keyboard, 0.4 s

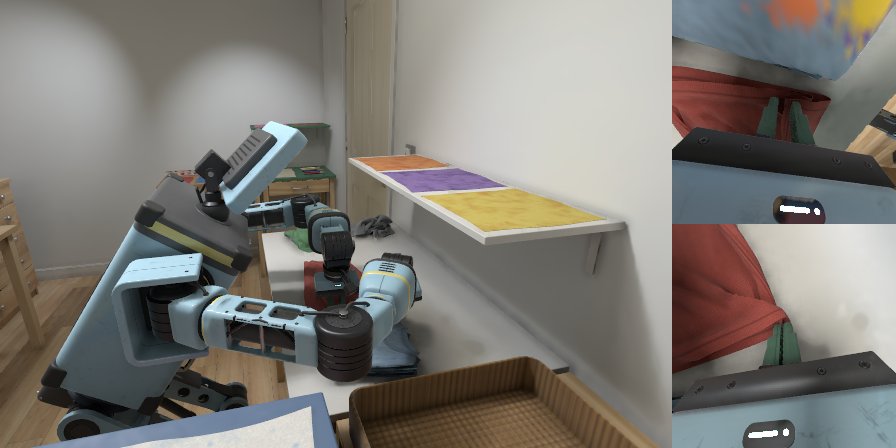R 167 571 916, 15 86 50, 98 -21 6, 2. L -7 564 896, -2 99 10, -98 0 -17, 18. Base. Camera 598, 0 33 95, 100 1 0

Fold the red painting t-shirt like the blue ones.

R> x1 L> a2 r39 w10 k2 e2 z2
